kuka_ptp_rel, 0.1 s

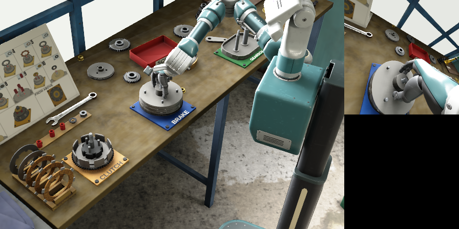R joints 106 34 -112 119 -116 93 -54, 499 -97 940, 0 0 -100, 76 -65 0, 59, tips 15 10 124, 23 84 125, 6 84 125, -10 41 66, -21 39 60. Torso joints 663. Base. Camera -75 1145 2044, 29 -69 -67, -91 -42 3

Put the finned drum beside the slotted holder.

PTP_REL {A1 0.06, A2 0.27, A3 -0.04, A4 0.41, A5 -0.05, A6 0.08, A7 0.12}
GRIP(60.0)
